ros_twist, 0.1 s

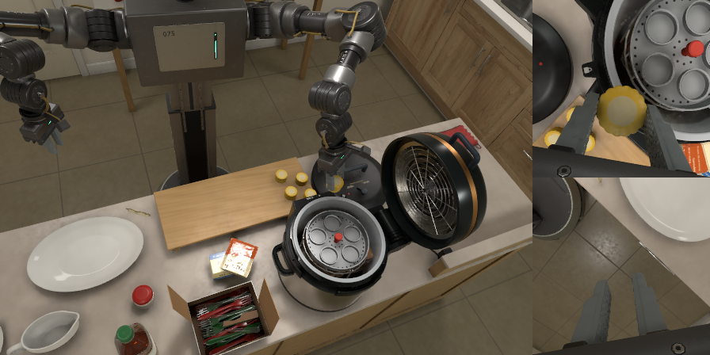R 368 -423 351, 0 0 -100, 89 -46 0, 22. L 618 351 329, 26 18 -95, 62 -79 2, 44. Base. Camera 1152 -90 1245, -52 21 -82, 24 97 10

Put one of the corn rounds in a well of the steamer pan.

right_twist: {linear: {x: 0.000, y: 0.000, z: 0.000}, angular: {x: 0.00, y: 0.00, z: 0.00}}
right_gripper: {position: 0.022}
left_twist: {linear: {x: 0.275, y: 0.015, z: -0.027}, angular: {x: 0.10, y: -0.13, z: -0.82}}
left_gripper: {position: 0.041}
cmd_vel: {linear: {x: 0.000, y: 0.000}, angular: {z: 0.00}}
